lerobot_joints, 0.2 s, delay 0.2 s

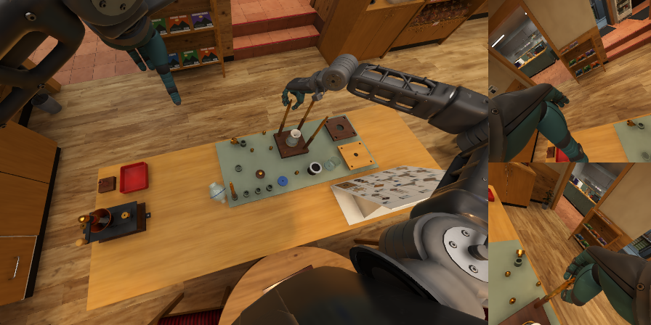R joints 78 86 -87 106 81 -45 10, 524 -443 272, -1 0 -100, 97 23 -1, 20, tips 15 30 125, 24 64 125, 7 64 125, -10 40 66. L joints 110 14 -77 89 73 -98 72, 531 -39 564, 0 0 -100, -100 0 0, 96, tips 15 12 123, 21 -106 124, 4 -106 125, -13 -107 122. Torso joints 498. Head -31 67. Camera 210 -30 798, 33 -20 -92, -52 -86 0
{"right_j1.pos": 77.9, "right_j2.pos": 86.4, "right_j3.pos": -87.1, "right_j4.pos": 106.2, "right_j5.pos": 80.9, "right_j6.pos": -45.2, "right_j7.pos": 9.6, "right_grip.pos": 21, "right_thumb_x.pos": 14.9, "right_thumb_y.pos": 29.6, "right_thumb_z.pos": 124.5, "right_index_x.pos": 23.9, "right_index_y.pos": 64.4, "right_index_z.pos": 125.4, "right_middle_x.pos": 6.6, "right_middle_y.pos": 64.3, "right_middle_z.pos": 125.4, "right_ring_x.pos": -9.8, "right_ring_y.pos": 40.3, "right_ring_z.pos": 66.0, "left_j1.pos": 109.5, "left_j2.pos": 14.3, "left_j3.pos": -77.2, "left_j4.pos": 89.3, "left_j5.pos": 72.9, "left_j6.pos": -97.8, "left_j7.pos": 72.0, "left_grip.pos": 100, "left_thumb_x.pos": 15.1, "left_thumb_y.pos": 12.0, "left_thumb_z.pos": 123.1, "left_index_x.pos": 21.1, "left_index_y.pos": -105.7, "left_index_z.pos": 124.2, "left_middle_x.pos": 4.0, "left_middle_y.pos": -106.2, "left_middle_z.pos": 125.3, "left_ring_x.pos": -12.5, "left_ring_y.pos": -106.9, "left_ring_z.pos": 121.6, "t1.pos": 498.3, "pan.pos": -31.0, "tilt.pos": 67.1}

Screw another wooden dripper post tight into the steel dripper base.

{"right_j1.pos": 83.4, "right_j2.pos": 80.9, "right_j3.pos": -92.1, "right_j4.pos": 91.2, "right_j5.pos": 116.0, "right_j6.pos": -54.1, "right_j7.pos": -48.5, "right_grip.pos": 20, "right_thumb_x.pos": 14.9, "right_thumb_y.pos": 29.7, "right_thumb_z.pos": 124.5, "right_index_x.pos": 24.5, "right_index_y.pos": 64.5, "right_index_z.pos": 125.5, "right_middle_x.pos": 6.6, "right_middle_y.pos": 64.3, "right_middle_z.pos": 125.4, "right_ring_x.pos": -9.8, "right_ring_y.pos": 40.3, "right_ring_z.pos": 66.1, "left_j1.pos": 109.5, "left_j2.pos": 14.2, "left_j3.pos": -77.0, "left_j4.pos": 89.1, "left_j5.pos": 72.8, "left_j6.pos": -97.9, "left_j7.pos": 71.8, "left_grip.pos": 100, "left_thumb_x.pos": 15.1, "left_thumb_y.pos": 12.0, "left_thumb_z.pos": 123.1, "left_index_x.pos": 21.1, "left_index_y.pos": -105.7, "left_index_z.pos": 124.2, "left_middle_x.pos": 4.0, "left_middle_y.pos": -106.2, "left_middle_z.pos": 125.3, "left_ring_x.pos": -12.5, "left_ring_y.pos": -106.9, "left_ring_z.pos": 121.6, "t1.pos": 497.4, "pan.pos": -31.0, "tilt.pos": 67.1}
